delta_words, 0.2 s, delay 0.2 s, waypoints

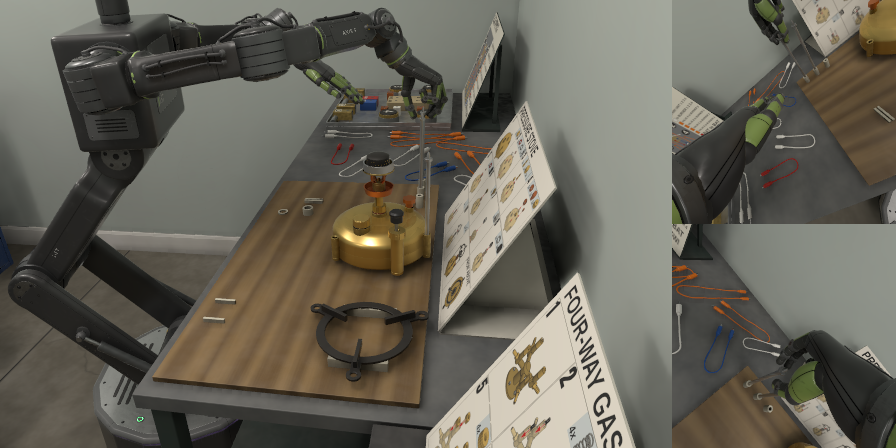R 174 395 1280, 0 100 0, 99 0 15, 23, tips 15 29 124, 23 66 125, 6 67 125, -10 40 65, -21 39 59. L -65 416 1438, -4 100 1, -98 -4 19, 30, tips 55 -104 74, 27 -144 97, 5 -153 102, -18 -145 97, -40 -123 85. Base. Camera 601, -3 46 89, 100 5 0

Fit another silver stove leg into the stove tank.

R right 0 cw 1 open 6t500496501i500502501m500502501r500500501l501499500 L away 1 tipaway 0 close 1t500500500i500501500m500501501r500500501l500500500 B500500499
